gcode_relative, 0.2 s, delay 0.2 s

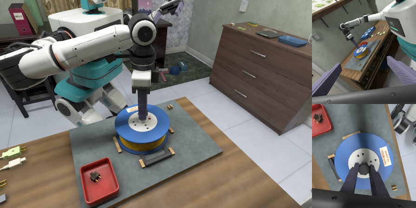R 482 -315 906, 0 0 -100, -39 92 0, 29. L 323 271 1068, 12 -96 -26, -91 0 -42, 128. Base. Camera 676 -695 1282, -29 73 -62, 92 40 4

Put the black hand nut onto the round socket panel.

T1 G91 G1 X-0.5 Y-0.3 Z-3.7 A0.0 B0.0 C0.0 S0.0
